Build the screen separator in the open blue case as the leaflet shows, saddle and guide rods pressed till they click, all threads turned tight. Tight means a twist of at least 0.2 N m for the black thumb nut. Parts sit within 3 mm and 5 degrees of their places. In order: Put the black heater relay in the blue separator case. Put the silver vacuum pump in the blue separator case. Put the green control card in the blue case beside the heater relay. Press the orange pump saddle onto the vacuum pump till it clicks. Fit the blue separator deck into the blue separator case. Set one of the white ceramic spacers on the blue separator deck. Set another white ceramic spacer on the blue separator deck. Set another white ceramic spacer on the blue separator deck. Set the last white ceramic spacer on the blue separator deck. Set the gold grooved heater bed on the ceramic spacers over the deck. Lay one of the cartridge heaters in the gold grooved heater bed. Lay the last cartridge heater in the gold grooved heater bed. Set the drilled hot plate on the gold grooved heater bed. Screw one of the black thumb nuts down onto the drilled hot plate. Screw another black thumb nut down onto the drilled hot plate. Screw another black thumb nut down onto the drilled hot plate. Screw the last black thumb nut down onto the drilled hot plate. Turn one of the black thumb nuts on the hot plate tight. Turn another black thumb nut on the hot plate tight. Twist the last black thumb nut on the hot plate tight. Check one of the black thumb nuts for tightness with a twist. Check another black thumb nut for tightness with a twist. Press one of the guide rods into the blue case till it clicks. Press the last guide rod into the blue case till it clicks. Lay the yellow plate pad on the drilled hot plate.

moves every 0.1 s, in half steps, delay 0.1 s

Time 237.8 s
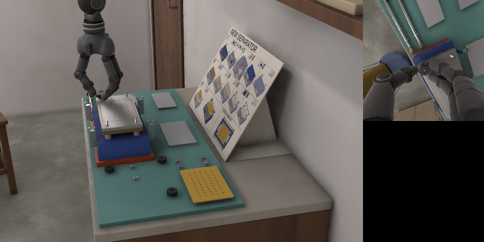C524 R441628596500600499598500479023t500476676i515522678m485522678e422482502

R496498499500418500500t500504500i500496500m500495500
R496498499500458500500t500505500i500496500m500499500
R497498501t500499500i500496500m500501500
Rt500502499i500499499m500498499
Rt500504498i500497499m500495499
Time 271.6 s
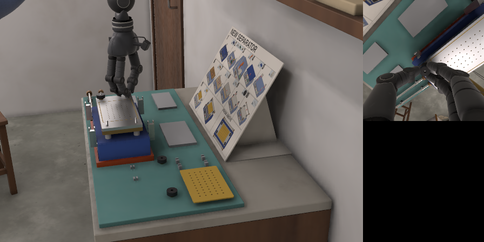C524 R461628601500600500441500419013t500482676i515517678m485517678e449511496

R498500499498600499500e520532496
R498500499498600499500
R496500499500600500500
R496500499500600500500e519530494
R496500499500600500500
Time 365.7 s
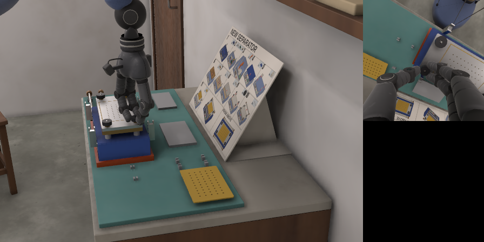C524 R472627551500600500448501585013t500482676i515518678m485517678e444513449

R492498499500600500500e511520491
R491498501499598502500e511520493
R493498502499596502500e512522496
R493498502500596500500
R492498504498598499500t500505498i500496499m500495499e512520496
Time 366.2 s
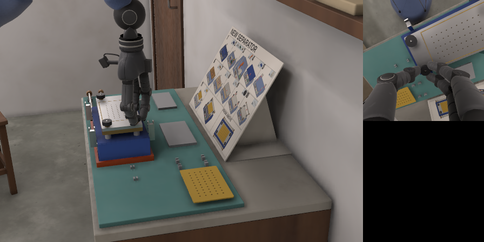C524 R471627551500600500534500594013t500483676i515518678m485517678e446517447

R494498504498598499500t500501500i500498500m500498500
R494498504500596500500t500499500i500501500m500501500e509518499
R494498504500572500500t500497500i500502500m500502500
R495498502500534500500t500496500i500504500m500503500
R497500501t500496500m500503500
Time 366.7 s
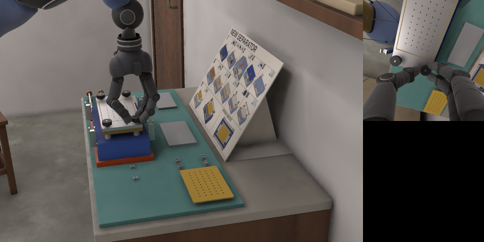C524 R470627551500600500589500545017t500481676i515520678m485520678e449521447

Ri500503500
Rm500502500
R499496502500476500500t500498500i500500499
R501496503500438500500i500499500e495492502
R502496501500412500500
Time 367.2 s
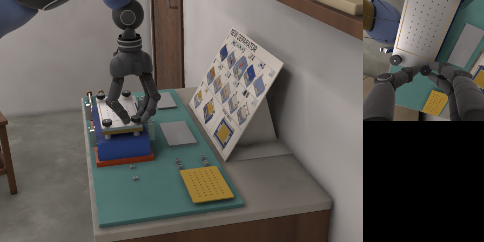C524 R470628551500600500584500555024t500477677i515523678m485523678e449521447

R499496502500404500500i500500501e492486504
R499496502500402500500
R500496500500402500500e492484504
R499498502500400500500
R499498502500400500500e492484506
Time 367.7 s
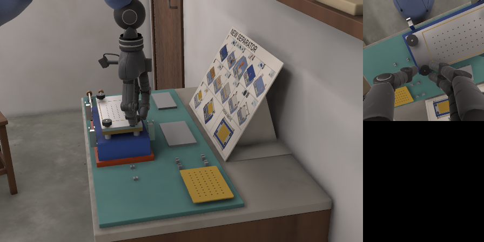C524 R471627551500600500512500599025t500476677i515523679m485523678e446517448

R499498502500398500500
R499496502500398500500e490484503
R499496502500400500500
R499498504500400500500e492484506
R499498504502398501500
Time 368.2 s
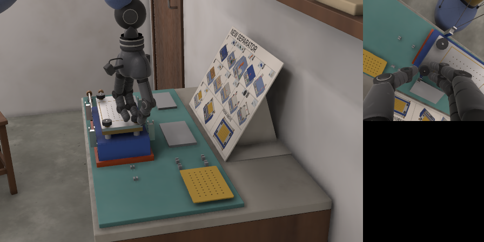C524 R471627551500600499428501569025t500476677i515523679m485523678e444512450

R497498503500398500500e488480504
R497496503500400500500
R497496503500400500500e489482507
R499496504502400501500
R499498502503398499500e487482506
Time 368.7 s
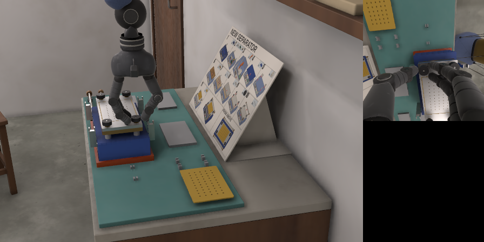C524 R471627552500600499401500484025t500476677i515523679m485523678e441507452

R497498503501398498500
R495496502500400500500
R496496505500400500500e489482509
R497498503502398501500
R496498501500398500500e486480510
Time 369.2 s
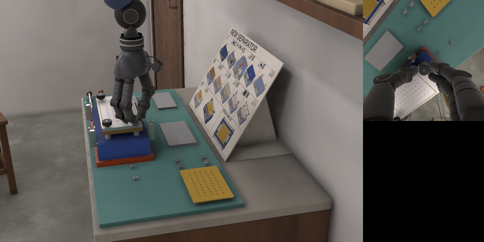C524 R471627552500600499453499412025t500476677i515523679m485523678e437501455

R496498501500400500500
R497496503500400500500e487480513
R497496501502400501500
R497496501502398501500e483478511
R496498499500398500500
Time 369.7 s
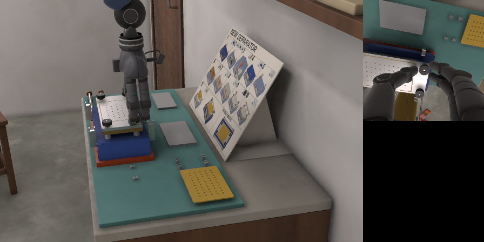C524 R471627552500600500541500409025t500476677i515523679m485523678e433496458

R496496501501400498500t500501500i500498500m500498500
R495498502502400501500t500505500i500494500m500494500e485480514
R496498501500398500500
R496496501500410500500t500505500i500493499m500494499
R496498501500448500500t500505500i500498499m500494499
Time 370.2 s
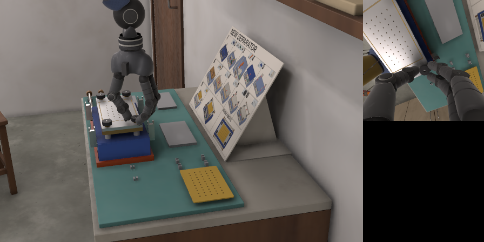C524 R470627552500600499597500478017t500480677i515519679m485519679e428489463

Rt500502500m500499500
Rt500503499i500495498m500497499
Rt500506497i500492498m500495498
R497498503500512500500t500509496i500490497m500493497e515518488
R497498503500548500500i500491497e533542471
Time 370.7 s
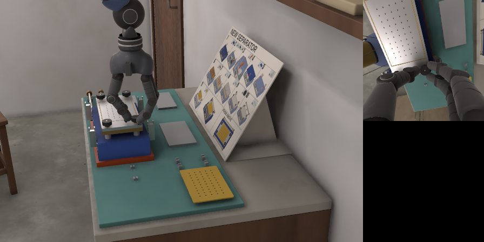C524 R470627552500600499600500491014t500481677i515518678m485517678e427488463

R497498503500584500500m500493497
R499498504500600500500
R499498504498602499500
R499496504498602499500e520524490
R499496504498600499500
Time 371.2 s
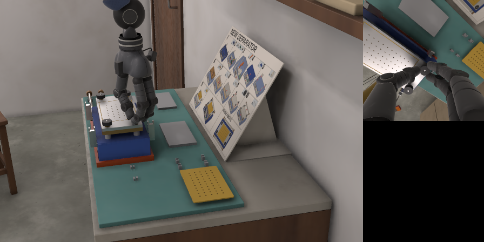C524 R471628552500600499565500424013t500482676i515517678m485517678e434496457

R499498502500600500500
R499498502500602500500e517526487
R500496500498602499500
R499496502498602499500
R500498500498602499500e517526489
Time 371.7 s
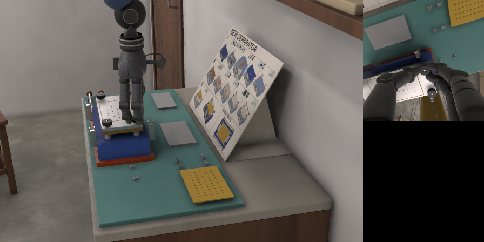C524 R471627553500600499479499402013t500481676i515517678m485516677e438502455

R500498500500600500500
R498498499498600499500e514522490
R498498499498602499500
R499498497498598499500e513520492
R499498497500592500500e504506495
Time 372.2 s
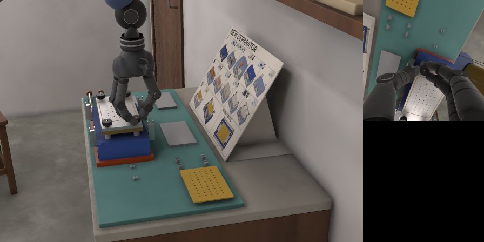C524 R472628552500600499409500458013t500481676i515516678m485516677e442508452

R497498497500592500500
R497498497498596499500e508514494
R497498497498598499500
R496498499500600500500e511520491
R494498498500602500500
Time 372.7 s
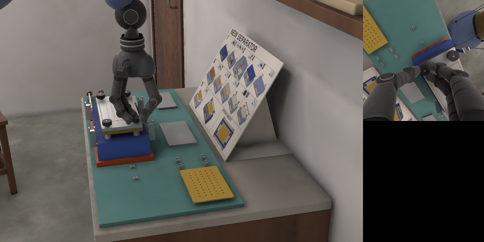C524 R472628552500600499409501541013t500481676i515516678m485516677e443511450

R494498498500602500500e511522491
R494498498497598501500
R494498498497598501500
R494498500500598500500e510520491
R494498500500598500500
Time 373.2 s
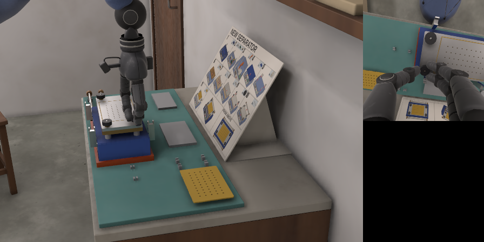C524 R471628551500600499477501597012t500482676i515517678m485517677e446516448

R494498500498596499500
R493498502498596499500e510520497
R493498502500596500500t500507498i500494498m500495499
R493498502500598500500t500503499i500497499m500498499e508518494
R495498502500598500500t500499500i500501500m500501500
